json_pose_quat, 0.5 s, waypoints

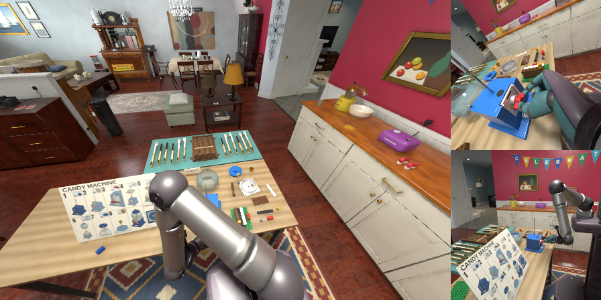R 355 156 89, 86 -10 -49, -12 -99 -1, 8, tips 15 30 124, 15 63 126, 6 44 74, -10 40 66, -21 39 60. Base. Camera 23 139 853, 74 -15 -66, -20 -98 0
{"arm": {"position": [0.355, 0.156, 0.089], "rotation": [0.027, 0.863, -0.053, 0.502], "gripper": 0.008, "thumb": [0.015, 0.030, 0.124], "index": [0.015, 0.063, 0.126], "middle": [0.006, 0.044, 0.074], "ring": [-0.010, 0.040, 0.066], "little": [-0.021, 0.039, 0.060]}, "base": [0.000, 0.000, 0.000]}

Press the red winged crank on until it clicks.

{"arm": {"position": [0.363, 0.156, 0.082], "rotation": [0.026, 0.863, -0.053, 0.502], "thumb": [0.014, 0.031, 0.124]}}
